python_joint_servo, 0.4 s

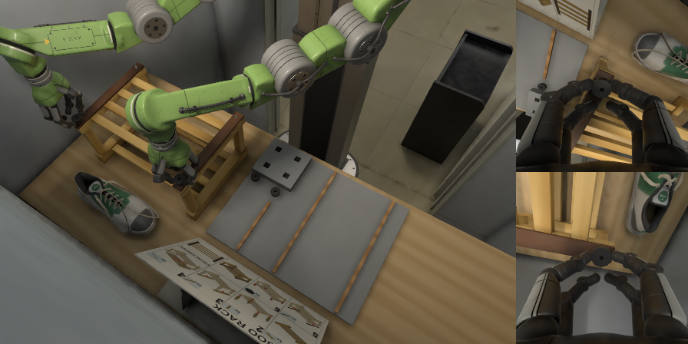R joints 27 46 11 49 130 135 88, 605 -464 215, 0 0 -100, 97 25 0, 25, tips 18 -21 147, 18 20 147, -18 11 144, -18 -11 144. L joints -29 32 39 33 133 130 -83, 579 -77 215, 1 0 -100, 43 -90 0, 22, tips 18 19 147, 18 -20 147, -18 -13 145, -18 14 145. Torso joints 830. Base. Camera 822 372 1024, -38 -31 -87, -57 82 -4
right.servo_j([0.471, 0.802, 0.196, 0.858, 2.263, 2.358, 1.536])
right.gripper.move(0.025)
right.move_thumb(0.018, -0.021, 0.147)
right.move_index(0.018, 0.020, 0.147)
right.move_middle(-0.018, 0.011, 0.144)
right.move_ring(-0.018, -0.011, 0.144)
left.servo_j([-0.505, 0.554, 0.677, 0.581, 2.318, 2.268, -1.444])
left.gripper.move(0.022)
left.move_thumb(0.018, 0.019, 0.147)
left.move_index(0.018, -0.020, 0.147)
left.move_middle(-0.018, -0.013, 0.145)
left.move_ring(-0.018, 0.014, 0.145)
torso.move(0.830)
base.move(0.000, 0.000, 0.000)

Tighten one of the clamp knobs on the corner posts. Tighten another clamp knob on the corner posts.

right.servo_j([0.478, 0.751, 0.160, 1.003, 2.188, 2.466, 2.363])
right.gripper.move(0.009)
right.move_thumb(0.018, -0.013, 0.145)
right.move_index(0.018, 0.011, 0.144)
right.move_middle(-0.018, 0.012, 0.145)
right.move_ring(-0.018, -0.011, 0.145)
left.servo_j([-0.481, 0.501, 0.826, 0.442, 2.358, 2.208, -2.355])
left.gripper.move(0.007)
left.move_thumb(0.019, 0.015, 0.145)
left.move_index(0.019, -0.013, 0.146)
left.move_middle(-0.018, -0.014, 0.145)
left.move_ring(-0.018, 0.016, 0.146)
base.move(0.000, 0.000, 0.001)
